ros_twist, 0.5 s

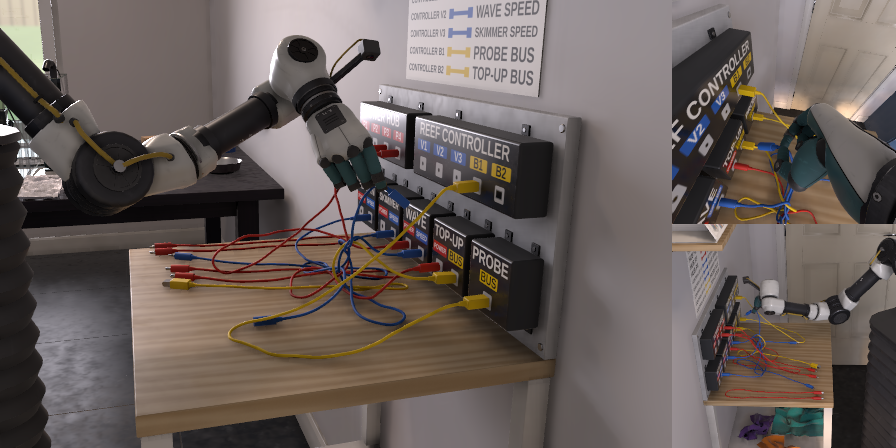R 464 -525 173, 38 -30 -87, -62 -78 0, 0, tips 18 38 106, 19 51 107, 7 45 63, -10 43 56, -22 42 51. Base. Camera -236 -1115 373, 69 67 -26, 70 -72 1

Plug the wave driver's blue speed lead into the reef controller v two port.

twist: {linear: {x: 0.000, y: -0.001, z: 0.078}, angular: {x: 0.00, y: 0.00, z: -0.02}}
gripper: {position: 0.000}
thumb: {thumb_x: 0.000, thumb_y: 0.000, thumb_z: 0.000}
index: {index_x: 0.000, index_y: 0.000, index_z: 0.000}
middle: {middle_x: 0.000, middle_y: 0.000, middle_z: 0.000}
ring: {ring_x: 0.000, ring_y: 0.000, ring_z: 0.000}
little: {little_x: 0.000, little_y: 0.000, little_z: 0.000}
cmd_vel: {linear: {x: 0.000, y: 0.000}, angular: {z: 0.000}}
